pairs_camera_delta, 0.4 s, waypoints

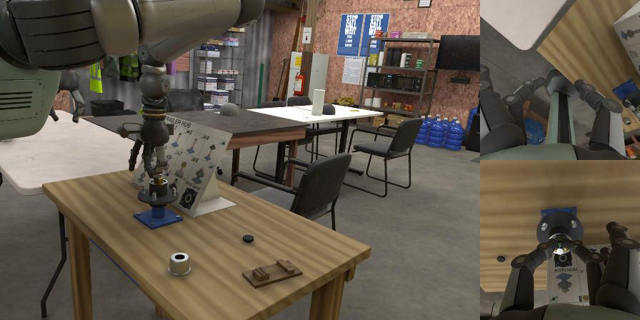R -234 34 1012, -8 96 26, -67 -24 70, 3, tips 0 -12 144, 23 78 145, 0 9 146, -23 77 145. L -553 -137 1191, -7 96 26, 99 10 -9, 47, tips 0 33 145, 23 -102 129, 0 -32 147, -23 -102 129. Base. Camera 459, 6 -96 -27

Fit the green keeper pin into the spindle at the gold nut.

R: position x=+4 y=+0 z=+3 rotation rx=+0.0 ry=+0.0 rz=-0.1 grip=-3 thumb thumb_x=+0 thumb_y=+12 thumb_z=-5 index index_x=+0 index_y=+0 index_z=+0 middle middle_x=+0 middle_y=-18 middle_z=-9 ring ring_x=+0 ring_y=+0 ring_z=+0 | L: position x=+0 y=+0 z=+0 grip=+1 thumb thumb_x=+0 thumb_y=+0 thumb_z=+0 index index_x=+0 index_y=+0 index_z=+0 middle middle_x=+0 middle_y=+0 middle_z=+0 ring ring_x=+0 ring_y=+0 ring_z=+0 | base forward=+0 left=+0 turn_left=+0.0
